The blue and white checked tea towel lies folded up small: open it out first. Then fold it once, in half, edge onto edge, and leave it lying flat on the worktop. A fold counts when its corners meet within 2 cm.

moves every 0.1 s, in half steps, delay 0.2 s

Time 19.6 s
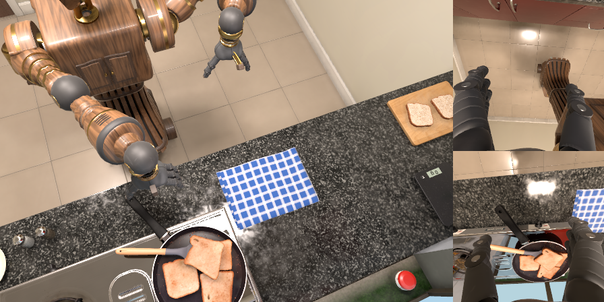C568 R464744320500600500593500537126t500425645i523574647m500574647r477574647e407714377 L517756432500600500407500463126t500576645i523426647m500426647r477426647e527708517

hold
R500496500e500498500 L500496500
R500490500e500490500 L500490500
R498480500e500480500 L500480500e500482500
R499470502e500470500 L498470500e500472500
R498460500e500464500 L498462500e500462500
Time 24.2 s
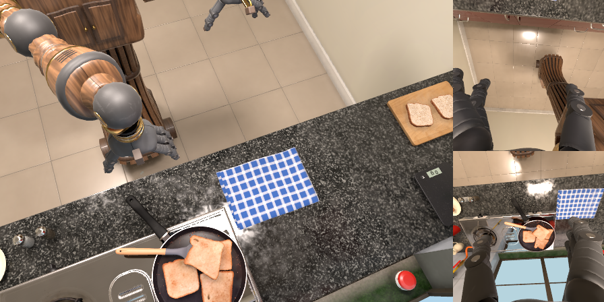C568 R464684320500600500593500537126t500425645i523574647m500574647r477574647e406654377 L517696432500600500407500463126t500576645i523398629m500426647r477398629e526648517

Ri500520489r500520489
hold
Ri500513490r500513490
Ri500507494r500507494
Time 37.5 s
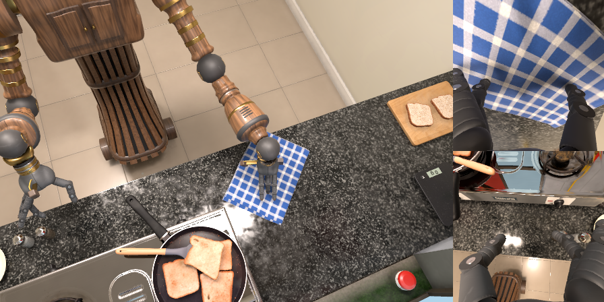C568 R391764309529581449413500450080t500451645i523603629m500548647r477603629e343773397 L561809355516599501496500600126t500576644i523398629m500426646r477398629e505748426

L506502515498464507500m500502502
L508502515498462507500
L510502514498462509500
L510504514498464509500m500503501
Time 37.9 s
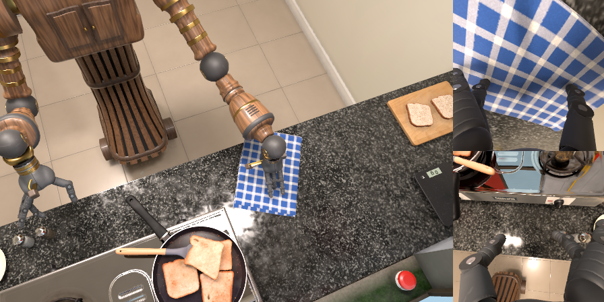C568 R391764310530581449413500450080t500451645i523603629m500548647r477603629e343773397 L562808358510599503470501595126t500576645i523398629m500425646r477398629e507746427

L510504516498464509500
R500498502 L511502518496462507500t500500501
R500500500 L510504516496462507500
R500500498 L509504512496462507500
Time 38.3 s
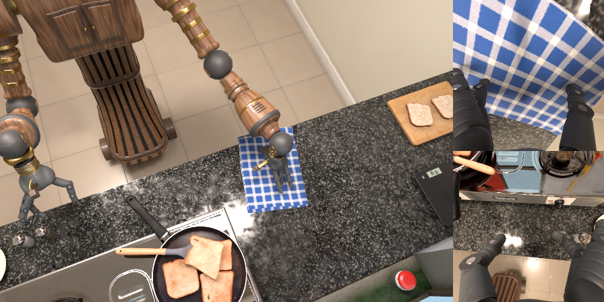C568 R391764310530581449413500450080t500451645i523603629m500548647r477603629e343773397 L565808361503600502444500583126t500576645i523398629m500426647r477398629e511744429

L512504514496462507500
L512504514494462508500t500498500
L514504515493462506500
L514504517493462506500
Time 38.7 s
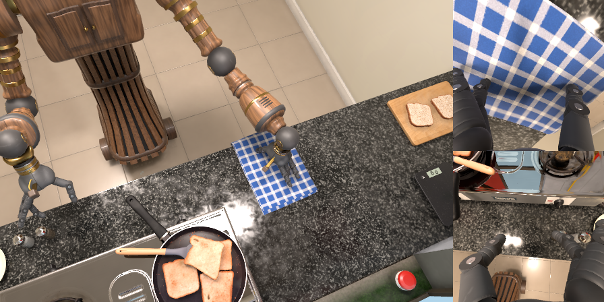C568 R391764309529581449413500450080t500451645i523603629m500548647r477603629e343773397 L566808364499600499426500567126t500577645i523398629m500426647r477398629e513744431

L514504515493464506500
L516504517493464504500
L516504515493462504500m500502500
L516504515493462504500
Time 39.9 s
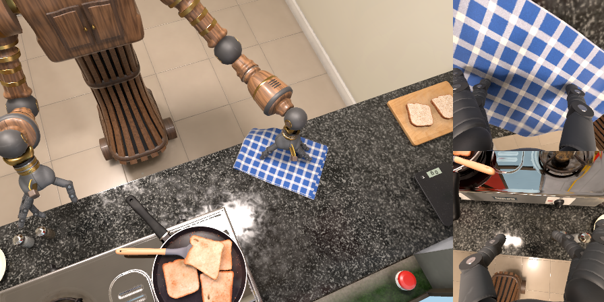C568 R391764309530581449413500450080t500451645i523603629m500548647r477603629e343773397 L576808371502598480400501491126t500576645i523398629m500427647r477398629e519750448

L519504512496466499500
L520504507496468499500t500499501m500501500
L520504507496470499500m500500499
L521504509498470500500
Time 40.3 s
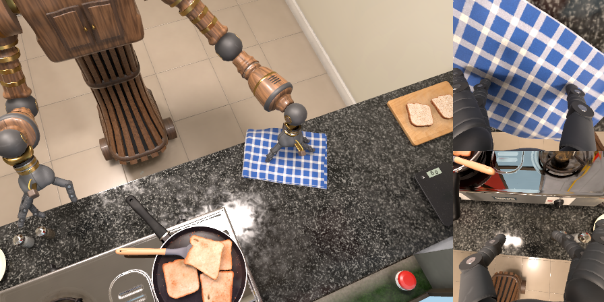C568 R391763310530581449413500450080t500451645i523603629m500548647r477603629e343773397 L580808373508597477406500466126t500576645i523398629m500426647r477398629e519751452

L521504509498468500500m500499500
L522504507498468499500m500499500
L522504507498470499500
R500500500 L523504509500472500500m500499500
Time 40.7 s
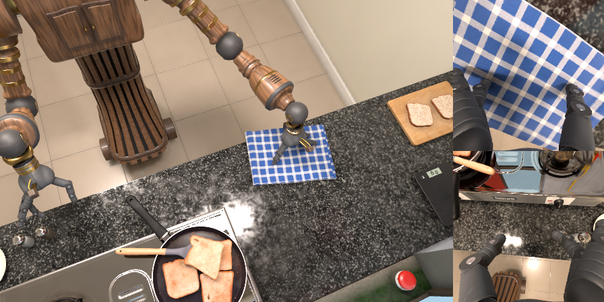C568 R390764309529581449413500450080t500451645i523603629m500548647r477603629e343773396 L585808375515596478418500443126t500576645i523398629m500427647r477398629e520751453

L518502508500478500500
R500500500 L508500500t500498500
L501486498
L500468498
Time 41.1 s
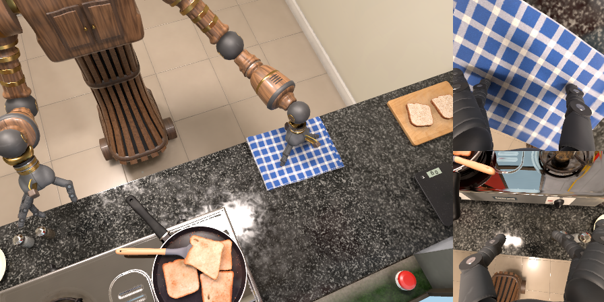C568 R391764310530581449413500450080t500451645i523603629m500548647r477603629e343773396 L589808377519596480429500430126t500576645i523398629m500426647r477398629e520750452

L500464500t500501500
L500480502
hold
Lt500501500
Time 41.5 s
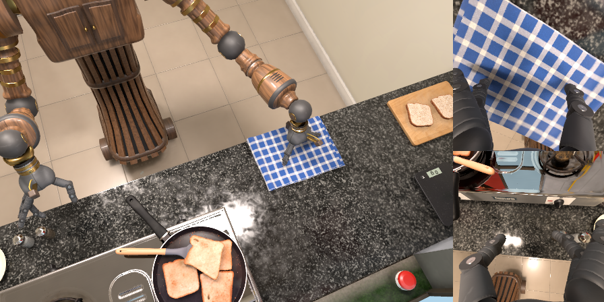C568 R391764310529581449413500450080t500451645i523603629m500548647r477603629e343773397 L590803376520596480430500429126t500574645i523398629m500425647r477398629e521749452

R502500500 L500500502
hold
hold
L523496511495502497500t500491500m500509500
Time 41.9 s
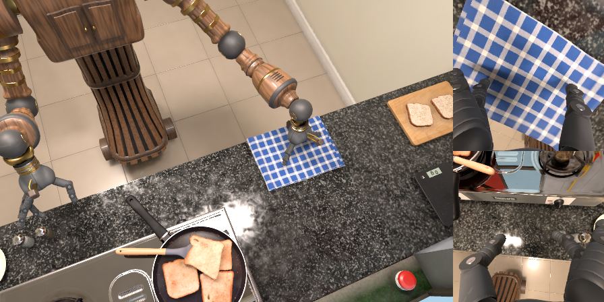C568 R391764309529581449413500450080t500451645i523603629m500548647r477603629e343773396 L590803377520596481430500429126t500576645i523398629m500425647r477398629e522749452

R497498503 L545492524490502492500t500488500m500513500
R500498500 L554490528487502491500
R504498499 L554492528487502491500t500491499m500510499
R504500499 L556494527489502490500t500493499m500511499
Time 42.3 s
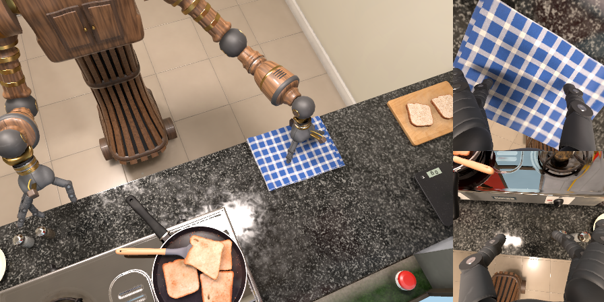C568 R390764310529581449413500450080t500451645i523603629m500548647r477603629e343773397 L594802378522595477429499430118t500569646i523398629m500433647r477398629e523748455

L554494528489504490500t500493500m500512500
L552492526487504491500t500493499m500505500
L552492528487502491500t500493500m500506501
L552492526487502491500t500493499m500503500
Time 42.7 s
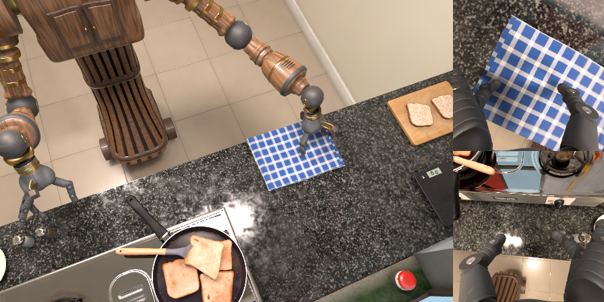C568 R391764309529581449413500450080t500451645i523603629m500548647r477603629e343773397 L607801384528591468427498432096t500560645i523398629m500446646r477398629e528745461

L549492523489502490500t500501500m500505500
L530494511494502493500t500493501i500502502m500518499r500502502
L509498502t500497500i500500499m500501500r500500499
R498498500 Lt500496500m500497500
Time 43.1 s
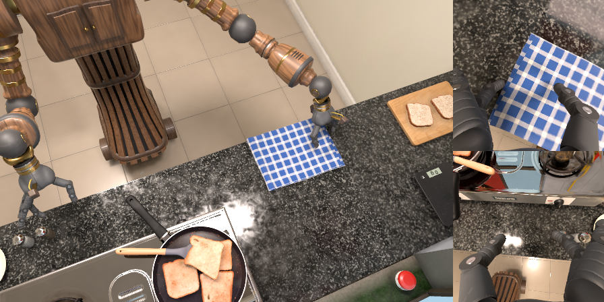C568 R391764310529581449413500450080t500451645i523603629m500548647r477603629e343773397 L618799390533585460426497433084t500554645i523398629m500452647r477398629e531742465

L498498500t500498499
L498504500i500496496r500496496
L503522495i500496496r500496496
L506540492i500496496r500496496
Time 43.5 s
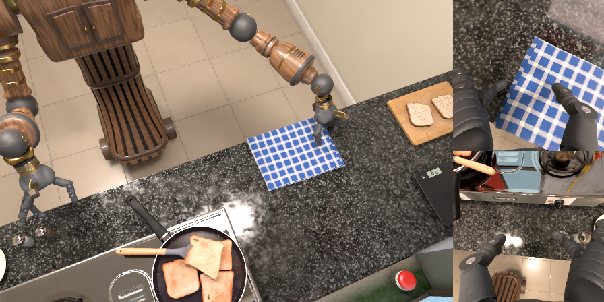C568 R391764310530581449413500450080t500451645i523603629m500548647r477603629e343773396 L620799391534585459425498433079t500551645i523401632m500454647r477401632e531741465

L503540497
L500530502
R499498502 L500520502
R500498502 L501512504i500496496r500496496
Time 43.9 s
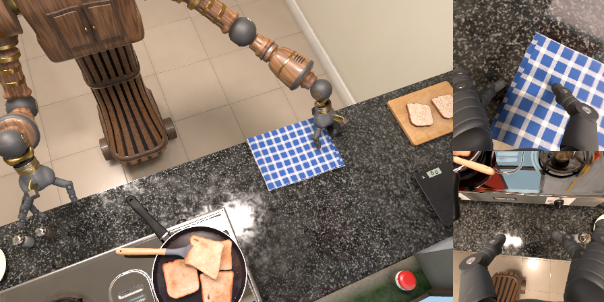C568 R391764309529581449413500450080t500451645i523603629m500548647r477603629e343773396 L620806389534585459425498434080t500550645i523401633m500452647r477401633e530741459

L501508504
R500500500 L500506502
L498506500
L498506500499500502500i500496496r500496496
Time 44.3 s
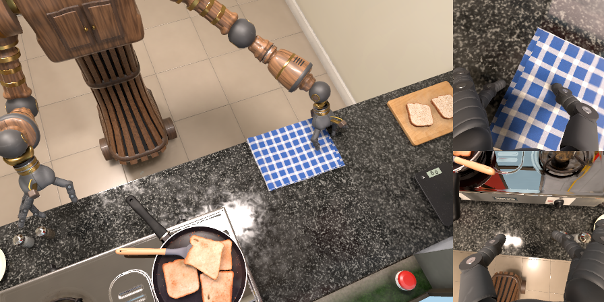C568 R391764309530581449413500450080t500451645i523603629m500548647r477603629e343773396 L621808390534585459425498434079t500550645i523402633m500453646r477402633e530741458

hold
hold
L500500502
R500500502 L498494500i500496496m500499501
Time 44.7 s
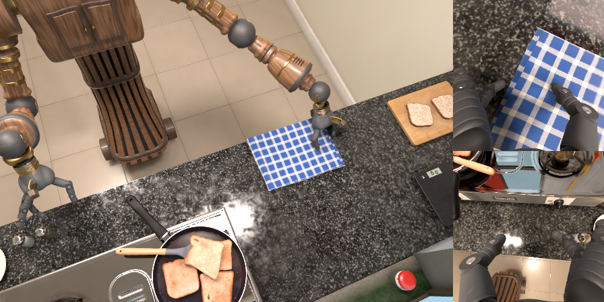C568 R391764309530581449413500450080t500451645i523603629m500548647r477603629e343773396 L621808390534584459425498434079t500550645i523402633m500453646r477402633e530741458

R500498502 L494494499i500494494m500499501
L489496499m500500501r500496496
Lm500501500r500494494
R502500500 Li500496496
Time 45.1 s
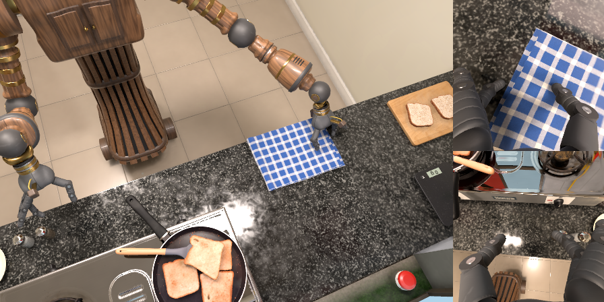C568 R390764310529581449413500450080t500451645i523603629m500548647r477603629e343773397 L620808389533585459425497434081t500550645i523402633m500451647r477402633e530741459

hold
Lr500496496
hold
L491498498
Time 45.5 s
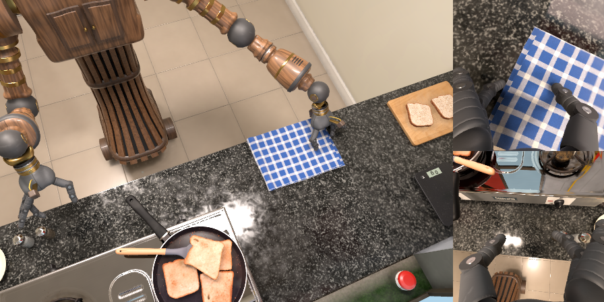C568 R391764309530581449413500450080t500451645i523603629m500548647r477603629e343773397 L619808389533585459425497433080t500550645i523401632m500452647r477401632e530742460

R496500501 L484498494i500496496
L482500492
L482500492r500496496
L482500494
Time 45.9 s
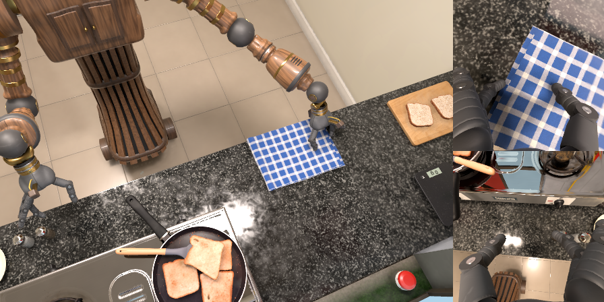C568 R391764309529581449413500450080t500451645i523603629m500548647r477603629e343773397 L617808388533585459425497434080t500550645i523402633m500452647r477402633e529743462

L484500494i500496496
L484500494
L484498494r500496496
L482498494
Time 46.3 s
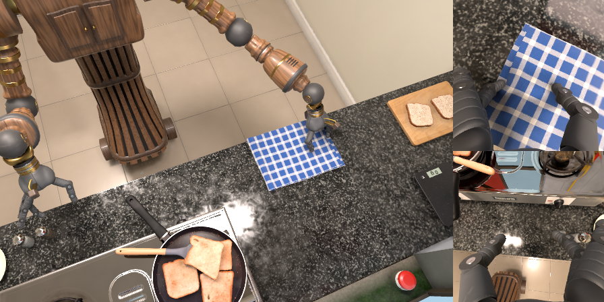C568 R391764310529581449413500450080t500451645i523603629m500548647r477603629e343773397 L613808387533585459425497434080t500550645i523402633m500452647r477402633e527746464

L483500496i500494494
R500498502 L482500494
R500500500 L484500492i500496496r500496496
R498500499 L490500492i500496496
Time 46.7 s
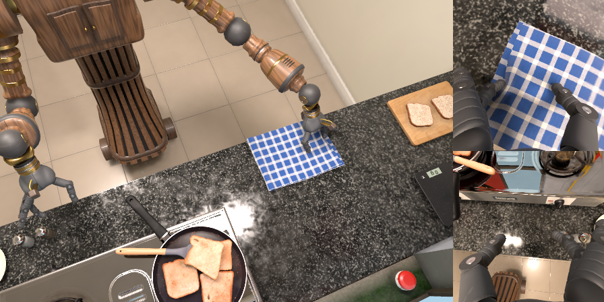C568 R391764310529581449413500450080t500451645i523603629m500548647r477603629e343773397 L610808386534585459425497433080t500550645i523402633m500452647r477402633e526748466

hold
Li500496496
hold
hold
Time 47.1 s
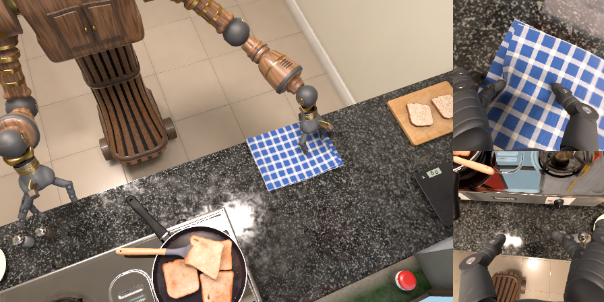C568 R391764309529581449413500450080t500451645i523603629m500548647r477603629e343773397 L608808384533585459425497434080t500550645i523402633m500452647r477402633e526749466

L500500502
R502500500 L501500504t500495501m500504500r500495496
hold
L501498504t500496500m500505500
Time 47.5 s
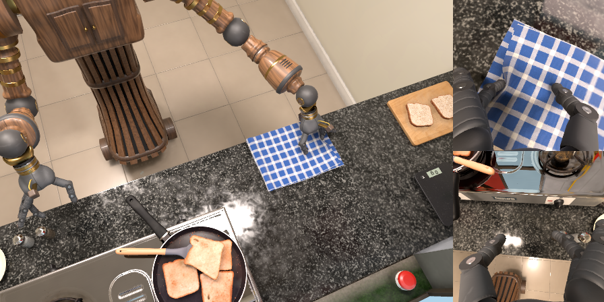C568 R391764309529581449413500450080t500451645i523603629m500548647r477603629e343773397 L608808385533585459425497434079t500549645i523402633m500452647r477402633e526749467

Lt500497500m500505500
L499498504m500505500
Lm500505500
L501500506t500496500m500505500
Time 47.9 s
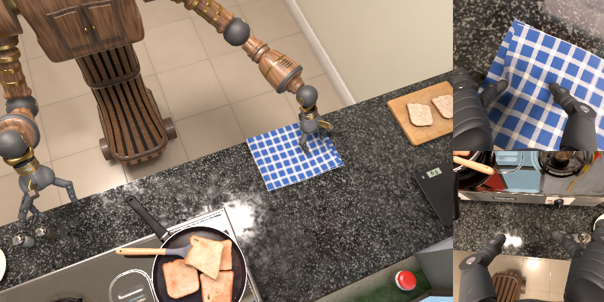C568 R390764310529581449413500450080t500451645i523603629m500548647r477603629e343773397 L608808385533585459425497434070t500545645i523402633m500458647r477398630e526749467

Lt500496500m500505500
L503500503t500496500m500505500
L501498504t500495500m500505500
L499500504t500495500m500505500
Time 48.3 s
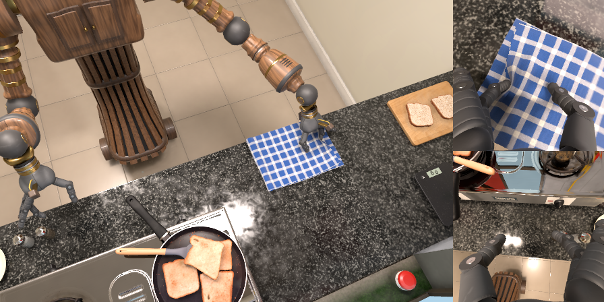C568 R391764309529581449413500450080t500451645i523603629m500548647r477603629e343773397 L608808386533585459425497434061t500542645i523402633m500463647r477398630e526748468

L499500504t500495500m500505500
Lt500495500m500505500
R498500500 Lt500495500m500505500
Lt500495500m500506500
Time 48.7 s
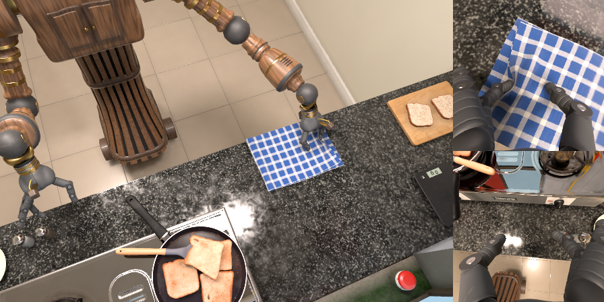C568 R391764309529581449413500450080t500451645i523603629m500548647r477603629e343773397 L608808386533585459425497434053t500538645i523402633m500467647r477398630e526748468

L499500502t500495500m500506500
L499500504t500495500m500506500
L501498504t500495500m500506500
L501498504t500494500m500506500
